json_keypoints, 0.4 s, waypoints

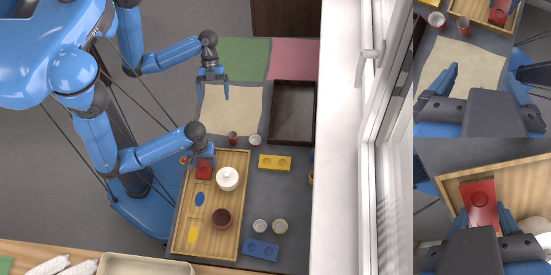R 310 -115 36, 0 0 -100, 100 -1 0, 58. L 319 131 125, 7 -57 -82, -99 -12 0, 94. Base. Camera 649 -856 1479, -20 50 -84, 98 16 -14
{"right": {"points": [310.3, -114.6, 156.0, 271.1, -114.3, 36.1, 349.0, -114.8, 35.9]}, "left": {"points": [310.4, 199.2, 223.0, 262.1, 123.9, 124.8, 375.3, 137.4, 125.0]}, "base": [0.0, 0.0, 0.000]}

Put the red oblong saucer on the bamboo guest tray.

{"right": {"points": [310.7, -114.5, 147.4, 274.1, -114.2, 27.4, 346.9, -114.8, 27.3]}, "left": {"points": [310.3, 199.2, 223.1, 262.1, 123.9, 124.9, 375.2, 137.4, 125.1]}, "base": [0.0, 0.1, 0.000]}
